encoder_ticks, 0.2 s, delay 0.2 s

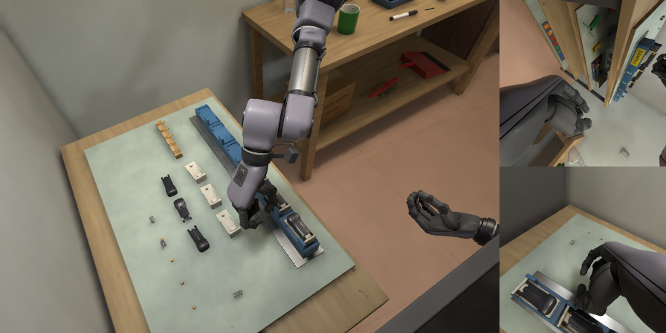R joints -32 27 104 19 -41 49, 287 -387 87, 0 38 -93, 84 -51 -21, 7, tips 15 31 108, 22 62 110, 5 44 74, -11 40 66, -27 38 60. L joints -6 -9 46 63 -86 21, 100 -61 41, -45 -80 40, -11 50 86, 10, tips 15 -34 124, 22 -59 125, 5 -59 125, -12 -60 122, -31 -61 110. Torso joints 661. Base. Camera 614 -269 707, -57 -25 -78, -34 94 -5
1681,2355,3232,2260,1586,2608,7,15,31,108,22,62,110,5,44,74,-11,40,66,-27,38,60,1977,1943,2568,2764,1069,2289,10,15,-34,124,22,-59,125,5,-59,125,-12,-60,122,-31,-61,110,661,0,0,2048

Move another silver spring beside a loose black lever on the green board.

1817,2486,3093,2889,1541,1926,7,15,31,108,22,62,110,5,44,75,-11,40,67,-27,38,60,1977,1944,2569,2764,1069,2289,10,15,-35,124,22,-59,125,5,-59,125,-12,-60,122,-31,-61,110,661,0,0,2048
